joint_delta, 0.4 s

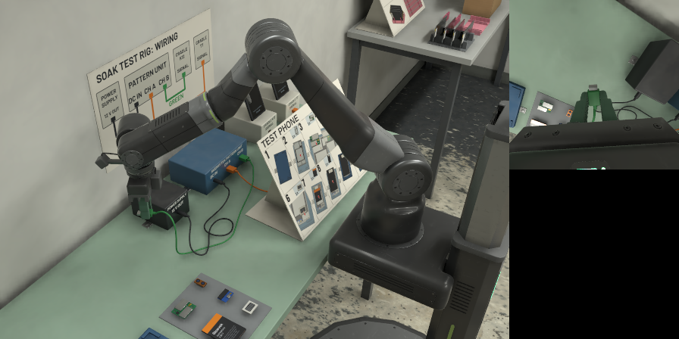R joints -38 51 67 0 62 6, 572 321 159, 0 1 -100, 53 -85 0, 19. Torso joints 505. Base. Camera -215 1075 1074, 43 -68 -60, -85 -53 -1

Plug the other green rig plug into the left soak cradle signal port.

R574396618501491475491
